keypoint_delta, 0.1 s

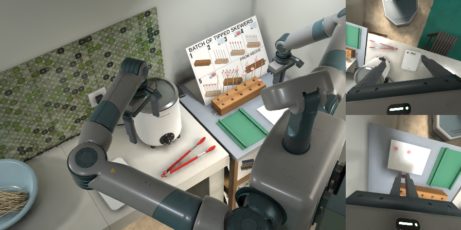R 379 1414 1440, -4 100 1, -80 -2 -60, 15. L -182 1107 971, 0 100 0, -53 0 -85, 128. Base. Camera 1518, -6 74 68, 100 8 0

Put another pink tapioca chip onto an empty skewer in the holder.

R452448490491500493491498511 L500500500500500501500500501 B500500500
